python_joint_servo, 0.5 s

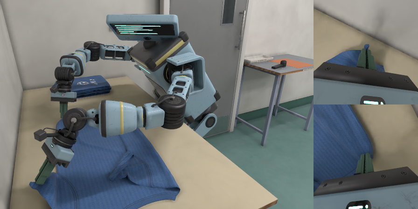R joints 134 9 -107 72 -77 60 -9, 627 29 49, 18 27 -94, 93 -36 8, 2. L joints 115 59 -77 73 62 -59 -144, 714 518 81, 62 19 -76, 29 -96 0, 4. Torso joints 294. Base. Camera 607 1160 572, -36 -84 -41, -92 40 0
right.servo_j([2.340, 0.156, -1.860, 1.252, -1.351, 1.046, -0.155])
right.gripper.move(0.002)
left.servo_j([2.013, 1.023, -1.349, 1.267, 1.080, -1.031, -2.521])
left.gripper.move(0.004)
torso.move(0.294)
base.move(0.000, 0.000, 0.000)

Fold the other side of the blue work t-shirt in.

right.servo_j([2.364, 0.158, -1.861, 1.296, -1.367, 1.076, -0.241])
right.gripper.move(0.000)
left.servo_j([2.052, 1.135, -1.317, 1.447, 1.106, -1.148, -2.488])
left.gripper.move(0.006)
